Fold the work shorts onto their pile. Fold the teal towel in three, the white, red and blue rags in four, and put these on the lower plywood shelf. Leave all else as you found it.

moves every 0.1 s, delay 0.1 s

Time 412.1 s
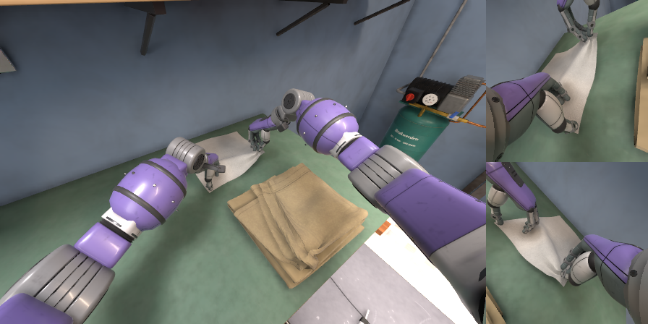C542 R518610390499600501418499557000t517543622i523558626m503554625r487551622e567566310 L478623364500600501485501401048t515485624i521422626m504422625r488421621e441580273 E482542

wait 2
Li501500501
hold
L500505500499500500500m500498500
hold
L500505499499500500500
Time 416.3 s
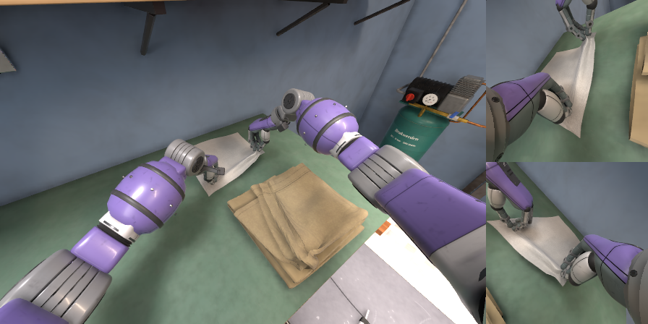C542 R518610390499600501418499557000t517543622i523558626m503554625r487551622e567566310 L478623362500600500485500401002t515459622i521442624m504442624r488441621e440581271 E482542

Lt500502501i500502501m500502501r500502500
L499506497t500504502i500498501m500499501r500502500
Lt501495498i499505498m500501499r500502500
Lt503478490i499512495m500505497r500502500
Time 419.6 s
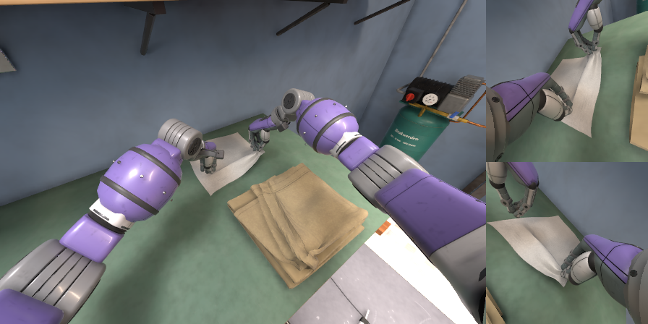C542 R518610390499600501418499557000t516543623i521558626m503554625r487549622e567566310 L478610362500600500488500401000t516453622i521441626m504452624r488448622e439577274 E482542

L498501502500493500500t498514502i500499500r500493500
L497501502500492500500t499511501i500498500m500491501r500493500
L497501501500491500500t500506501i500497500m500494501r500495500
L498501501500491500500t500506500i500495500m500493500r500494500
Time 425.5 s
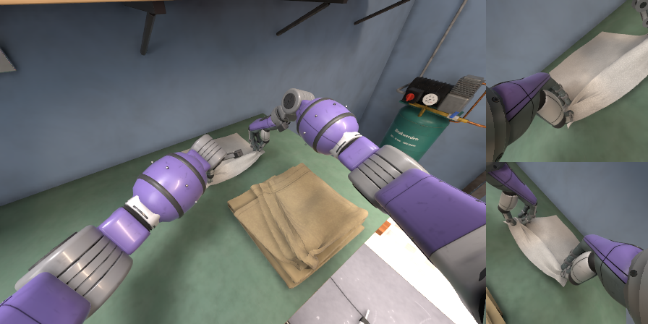C542 R518610390499600501418499557000t516543623i521558626m503554625r487549622e567566310 L474623366500600501548501412016t516463621i521435624m504428624r487433622e448575277 E482542

Lt500497500i500504500m500504501r500502500
Li500504499m500504500r500502500
L499506499t500497499i500505499m500504500r500503500
Lt500497499m500505500r500503500
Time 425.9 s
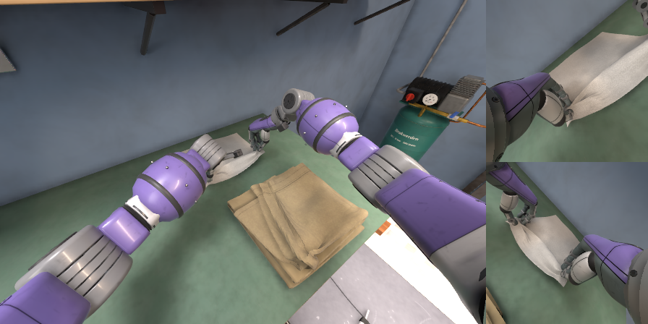C542 R518610390499600501418499557000t516543623i521558626m503554625r487549622e567566310 L473623366500600502548501412011t517460621i521438624m504431624r488436622e448575277 E482542

L500505499m500504500
Li500503499
L500505499t500497499i500503499r500501500
hold
L499505499i500503500
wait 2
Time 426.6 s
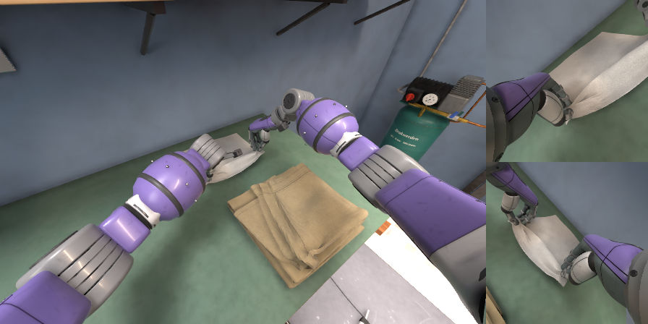C542 R518610390499600501418499557000t516543623i521558626m503554625r487549622e567566310 L473623367500600501548501412007t516459621i521440624m504435624r488438622e448575278 E482542

L499506499i500503499m500502500r500501500
Lt500497499
L500505499m500502500
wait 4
L500501499
L500497498e496496502
L500491499e493493503
L500487499t500498500i500503500m500501500r500501500e494492503
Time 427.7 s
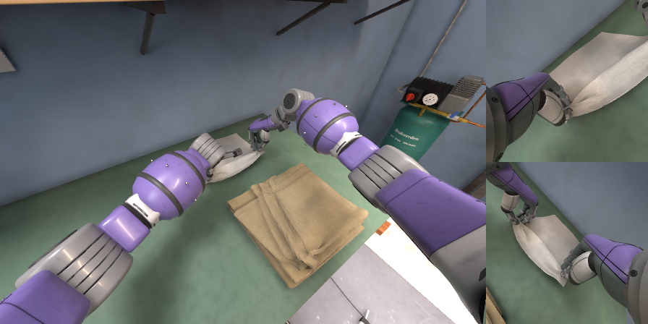C542 R518610390499600501418499557000t516543623i521558626m503554625r487549622e567566310 L473623366500600500548500412004t516457620i521441623m504436624r488439622e447573278 E482542

L501486499e495493503
L501484499t500498500m500501500
L500485499t500497499i500503499m500502500r500501500
L500486499t500496499i500504499
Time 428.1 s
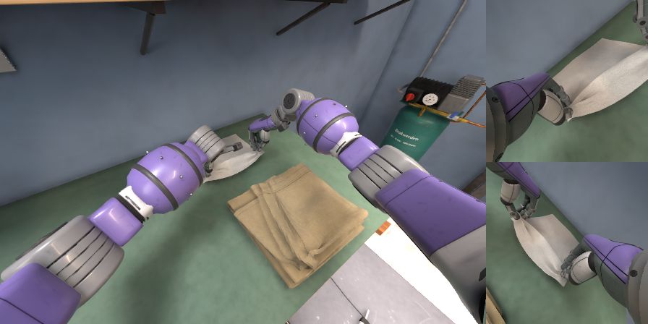C542 R518610390499600501418499557000t516543623i521558626m503554625r487549622e567566310 L474616366500600501548500412003t516457621i521442624m504437624r488440622e445571279 E482542

L500488499499500500500r500502500
L501490500m500501500
L501494500t500496499i499505499m500501500
hold
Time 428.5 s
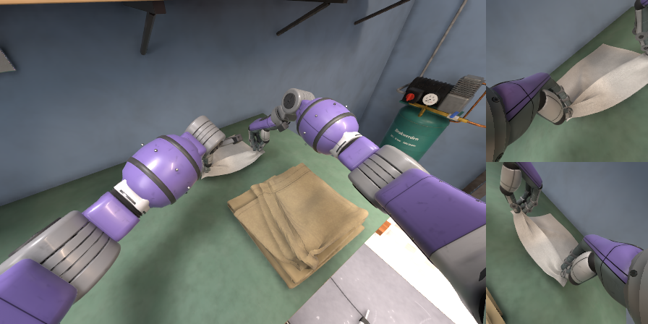C542 R518610390499600501418499557000t516543623i521558626m503554625r487549622e567566310 L474611365500600500548500412002t516457621i521442624m504439624r488442622e444569280 E482542

Lt500495499m500501500r500501500
Li500505498m500502500
R500498500t503528486i498477490 L500499500t501491497i500507498m500503500r500501500
R501489498t503526487i498478491m501491496 L500491498501500501500t502484493i500512495m500505498r500502500
R502479497501501501500t502524488i498479491 L501481497502500501500i499513495m500505498
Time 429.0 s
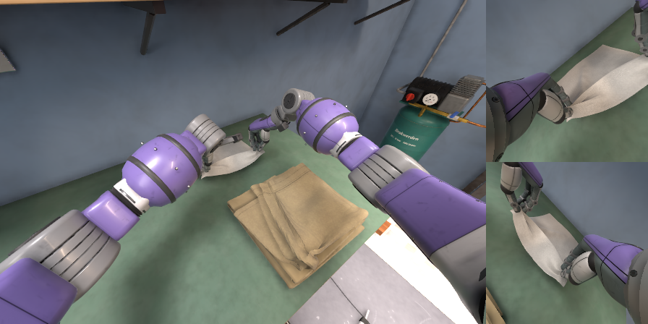C542 R518609390499600501418499557000t517543623i522558627m503554625r487549622e568565310 L474611365500600500548500412001t516457622i521442625m504440624r488443622e444569280 E482542

R502474496502501501500t502524489 L502477496502500501500t501483492m500505498
R502474496t502517491i495488494r500499500 L502477496502501501500
R503473496502500501500t502516492m502492497 L501476496502501501500
R503472495502501501500t503516492i497487494 L501476495502500501500i500514495
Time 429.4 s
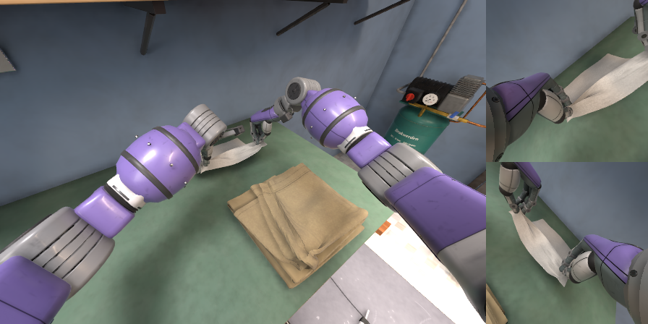C542 R519600389499600503418497558000t515549621i523551625m503554625r487549622e571564310 L474602364499600503548503412000t516456622i520442625m504441624r488445622e442568280 E482542

R503473494501501501500 L501476494502500501500m501505498
R503471494501501501500 L500475494502501502500r500501500e493490502
R504471493502501502500t503516492 L499474494502501502500
R504471491503502502500 L499474493502501501500m500506498
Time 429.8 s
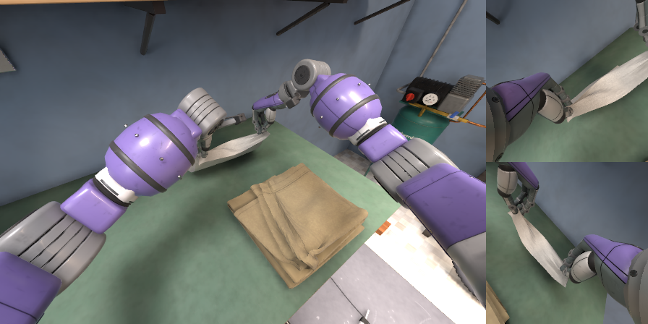C542 R520586386497600506419494559000t515548621i523552625m504555626r487548622e577560309 L474590361496600507547508412000t517456622i521442625m504441624r488445622e439564281 E482542

R502470488503503502500 L497473490503503501500t501483492
R498467484504504502500 L493471488504504502500
R493466479505505502500 L489471485505505502500
R489466474505505502500 L485469482505505502500t501482492e471487494
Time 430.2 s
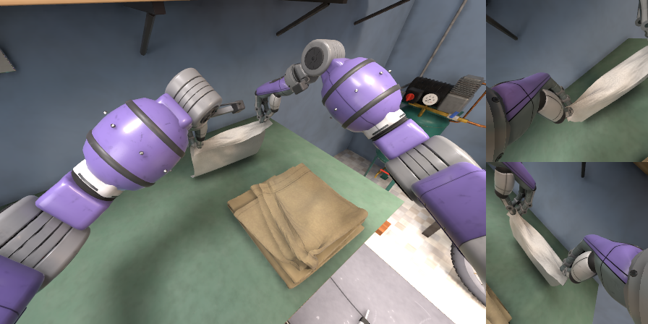C542 R521574382494599511422489561000t515548621i523552625m504555626r487548622e581559308 L473580358495599511543512411000t517456622i521442625m504441624r488446622e435562281 E482542

R485468470504505502500e509493498 L482470479504505503500e466482491
R483471468504505502500i497487494 L480473478504506503500e468487488
R481475467505505502500 L478478478504506502500i499515495r500501500e469494484
R481483468504505502500 L476485479504505502500
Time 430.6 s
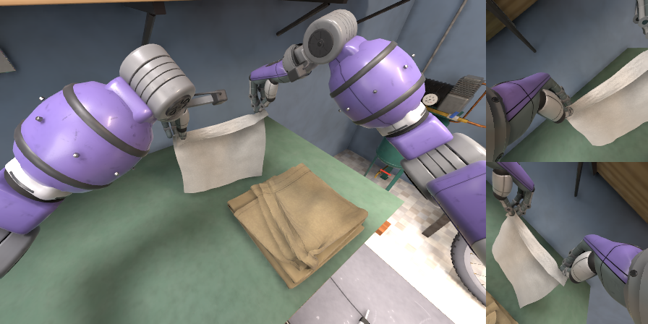C542 R514559368493598520428481567000t515548621i522553625m504554626r487548622e585557306 L464566349492598520534522409000t517456622i521441625m504441625r488446622e419557275 E482542

R480489469503506501500i498486494 L476490481503505501500
R481494471501506501500 L477495483501506501500i498515494m500506498
R481497472500507500500 L477497484500507500500t501481492
R480498472500507500500 L477497484500507500500
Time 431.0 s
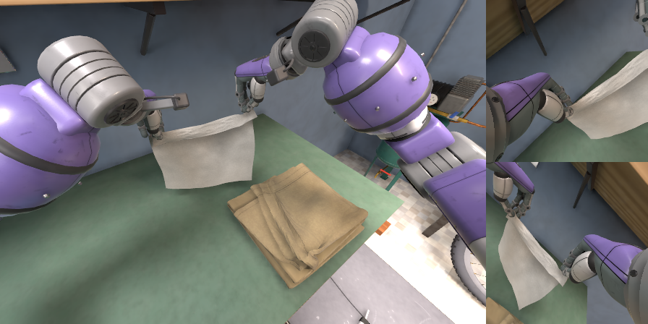C542 R506555357493597525434477571000t515548621i521553625m504554626r487548622e584557307 L455562342492597525527526407000t517456622i522442626m504441625r488446622e410557269 E482542

R479498473500506500500 L477498485500506500500m501506497r500501500
R480498473500506500500 L477498485500506500500t502481491i499516494m501507497
R480499473500506499500 L477499484500506500500e477497472
R480499475500505499500 L478499485500506500500e480497473
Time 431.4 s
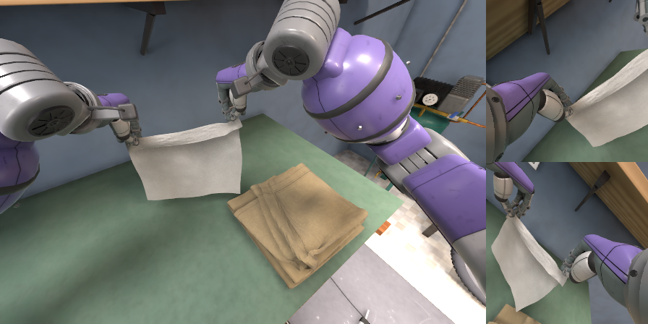C542 R496554343495596526442476578000t515548621i521553625m504554626r487548622e572557312 L444561334495596526517526405000t516456622i521441626m504441625r488447622e398558255 E482542

R480499477499505500500e479487509 L479499486499505500500e485502475
R480499477499505500500m500492496e483479509 L480499486500505500500e487503475
R481499478500505500500e483477509 L480500486500505500500
R482499478500504500500e481480508 L481500487500504499500
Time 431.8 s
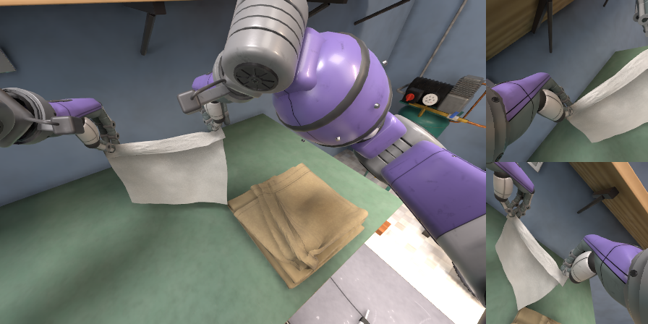C542 R488554333498597526448477583000t515548621i521553625m504554626r487548622e564550316 L435561328497596526509526404000t516456622i521441626m504441625r488447621e391558244 E482542

R482499479500504500500e478481506 L481499488500504499500
R483500481500504500500e478483505 L483500489500504500500
R489500488e484488502 L489500492
L496501497499501500500
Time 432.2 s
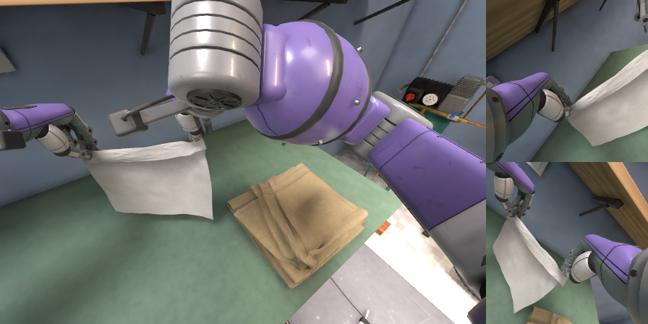C542 R480553325499596526454476585000t515549621i521553625m504554626r487548622e556543318 L428561323499596526503526404000t516456622i521441626m504441625r488447621e387557235 E482542

hold
hold
hold
hold
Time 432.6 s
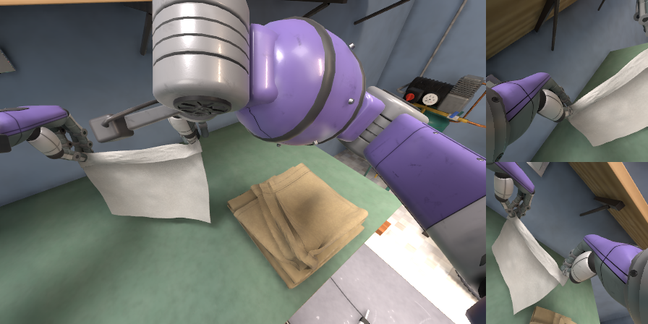C542 R480553324499597526454476585000t515549621i521553625m504554625r487548622e556543318 L427561323499597526503526403000t516456622i521441626m504441625r488447621e387556235 E482542

B497501499
B487504497
B473508494
B458512490
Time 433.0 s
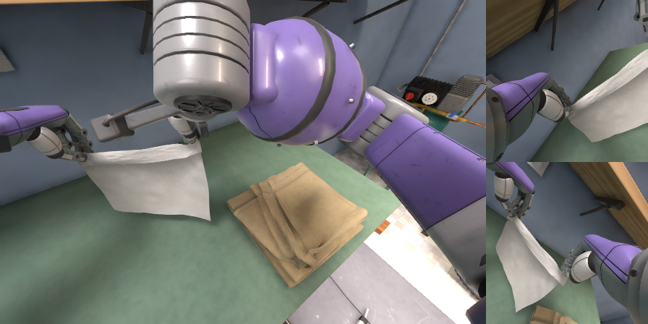C543 R480554324499597525454477585000t515549621i521553625m504554626r487548622e556543314 L427561323499597525503525403000t516456622i521441626m504441625r488447621e387556232 E482542

B449514488
B444516487
B447515488
B452514489
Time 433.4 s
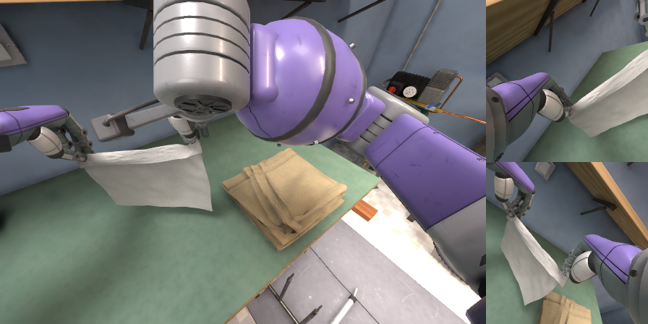C542 R480553325499597526453476585000t515549621i521553625m504554626r487548622e556543315 L427561323499597526503526403000t516456622i521441626m504441625r488447622e387556233 E482542

B463511491
B478506494
L500501504500500500500 B492502498
L500502505
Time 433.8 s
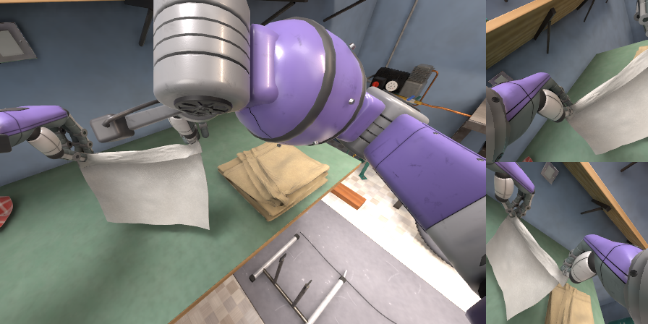C542 R480553325499596527454476585000t515549621i521553625m504554625r487548622e556543319 L427561323499596526503526404000t516456622i521441626m504441625r488447621e387557236 E482542

hold
hold
hold
hold
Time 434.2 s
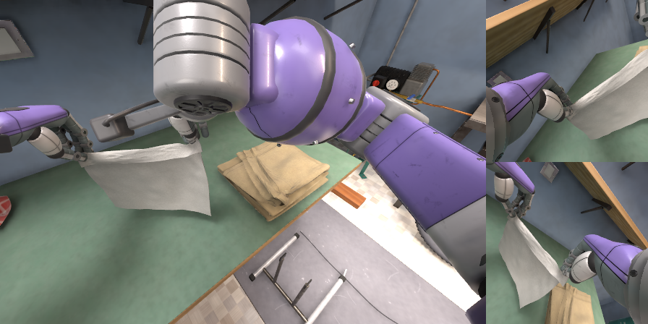C542 R480553325499597526453476585000t515549621i521553625m504554626r487548622e556543318 L427561323499597526503526404000t516456622i521441626m504441625r488447621e387556235 E482542

hold
hold
hold
hold
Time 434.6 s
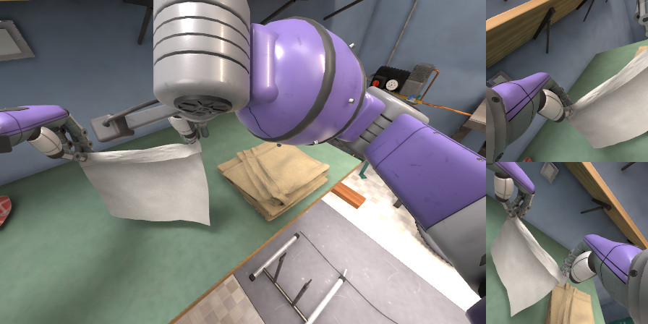C542 R480553325499597526453476585000t515549621i521553625m504554625r487548622e556543318 L427561323499597526503526404000t516456622i521441626m504441625r488447621e387556235 E482542

E507500
E525500
E546500
E554500
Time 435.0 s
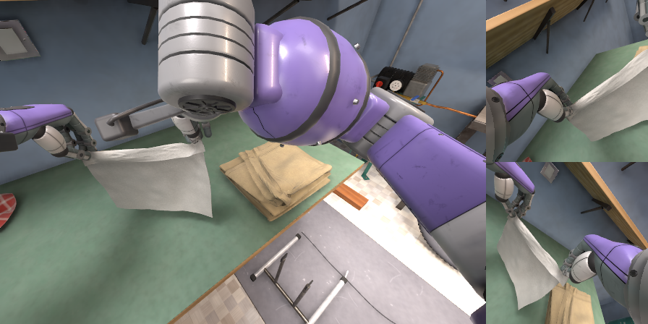C542 R485553326500597526458476588000t515549621i521553625m504554626r487548622e560543315 L432561327500597526498526403000t516456622i521441626m504441625r488447621e387556241 E485542

E542500
hold
hold
hold
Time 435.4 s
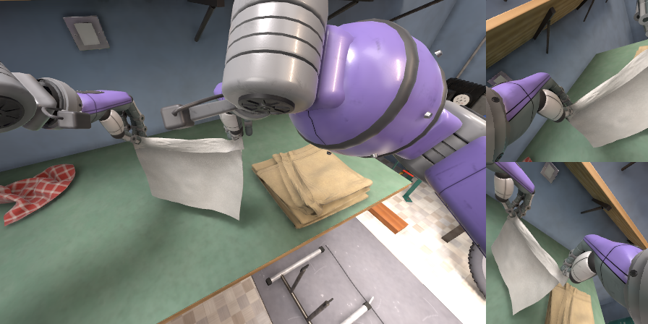C542 R501553327505597526473476594000t515549621i521553625m504554625r487548622e573543304 L449561337505597526482526405000t516456622i521441626m504441625r488447621e390556260 E495542

hold
hold
hold
hold
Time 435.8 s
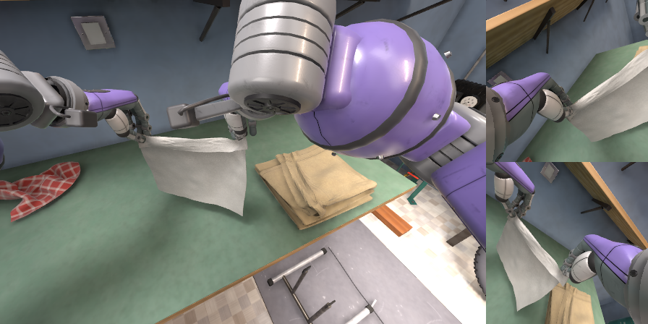C542 R502553327505597526474476594000t515549621i521553625m504554625r487548622e574543304 L450561337505597526481526405000t516456622i521441626m504441625r488447621e391556261 E495542

hold
hold
hold
hold
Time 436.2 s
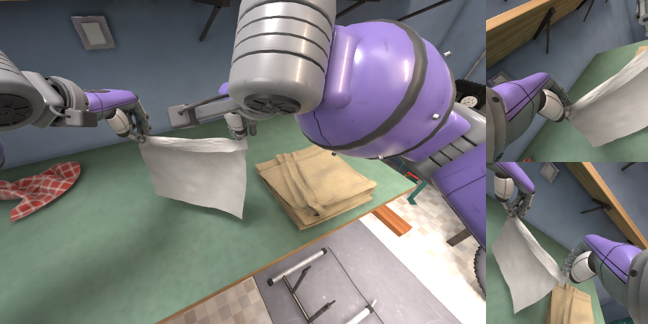C542 R502553327505597526474476594000t515549621i521553625m504554625r487548622e574543304 L450561337505597526481526405000t516456622i521441626m504441625r488447621e391556261 E495542

hold
hold
hold
hold
